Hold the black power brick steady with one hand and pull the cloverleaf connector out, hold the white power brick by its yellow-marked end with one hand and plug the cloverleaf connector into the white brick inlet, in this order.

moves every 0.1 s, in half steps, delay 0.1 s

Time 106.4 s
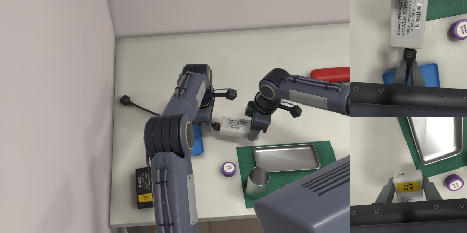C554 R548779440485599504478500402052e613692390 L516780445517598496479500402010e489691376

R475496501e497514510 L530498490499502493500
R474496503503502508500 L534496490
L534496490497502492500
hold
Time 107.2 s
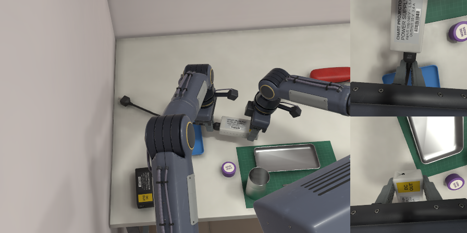C554 R548778440485599504478500402052e614693390 L517780444517598496478500402010e490692376

R504494496 L494498499502500501500
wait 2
R505496498
hold
R503496499 L498500499
R499498497 L501500498500500500540
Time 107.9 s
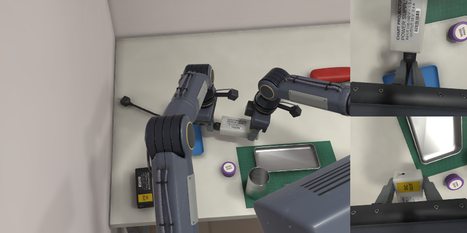C554 R548778439485599504478501402052e614692390 L517780444517598496478500402010e490691376

R499498497501500503500
hold
hold
hold
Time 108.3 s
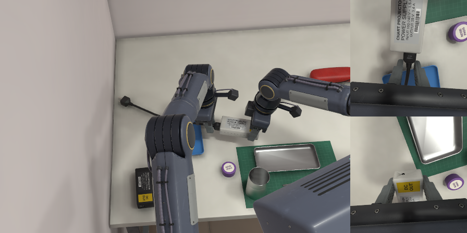C554 R548778439485599504478501402052e614692390 L517780444517598496478500403035e490691376

hold
L499496497
L497480496
L494460495
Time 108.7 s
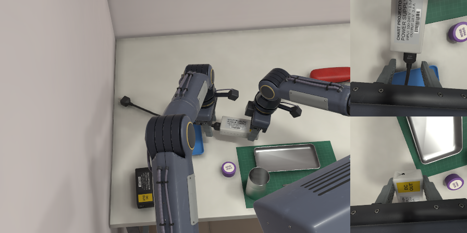C554 R548778439485599504478501402052e614692390 L517779444517598496478500402050e490691376

L487436491501504503500
L480424483501510503500
L466420465500518504500
R498494499 L454426445502526505500
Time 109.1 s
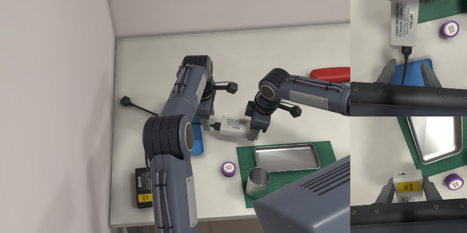C554 R548778439485599504478501402052e614692390 L513764441515599496471500404050e487684370

R495478497 L444434429504530506500
R488458496 L441446423501532507500
R482438495 L438452419501532507500
R478422495500498500500 L436454418504532506500
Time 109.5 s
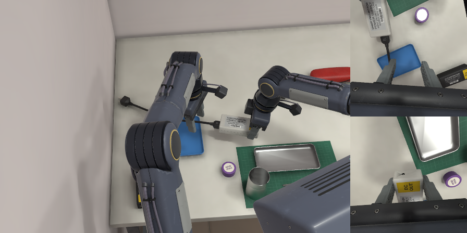C554 R547773439485599504478501402052e613690388 L502753428510599495453500412050e479672354

R474404494 L436456418504530506500
R477396493501496503500 L436456418504530506500
R479392489501496503500 L436454418504530506500
R482394486500496500500 L439454422504530506500
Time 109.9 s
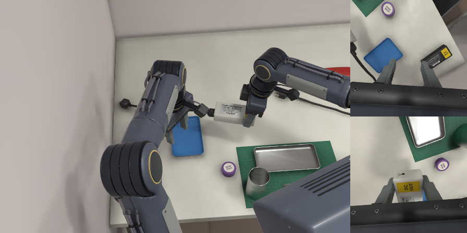C554 R541751438484599504480501402052e609684384 L487743409504600498432501427050e472664335

R485396486500494500500e485484490 L443458426502528505500
R489400486501494503500 L448462431502526505500
R495408484501494503500 L460470446503522504500
R497416483499494502500 L470476458503516504500
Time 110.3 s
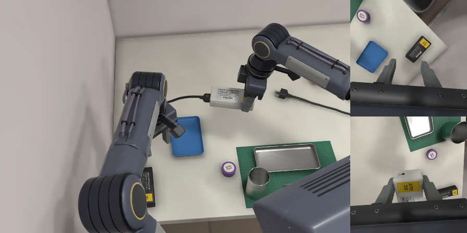C554 R539732435484599503484501401052e607680381 L477736397501600499421500439050e468661319

R497424485500494500500 L483486476501508503500
R498432486502494501500
R500438487501494503500
R502444487
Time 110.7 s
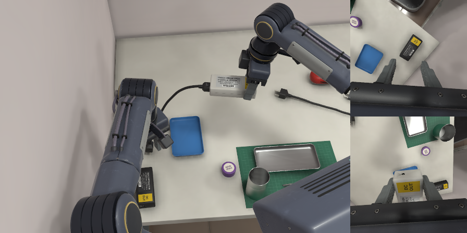C554 R539717432485599503489501401052e603677379 L473733393500600500417500444050e467661315

R499452488499496502500
R498460490
R499468493
R501476494502498501500
